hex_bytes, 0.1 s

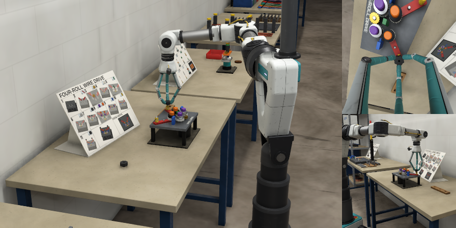R -20 784 2279, 0 100 0, -90 0 44, 24, tips 0 -17 199, 15 9 199, -17 10 199. Base. Camera 927, 0 35 94, 100 1 0

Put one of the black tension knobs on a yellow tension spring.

80780B7FF8007FF9E4F338008008007F37F37F381A7F37F3800800800
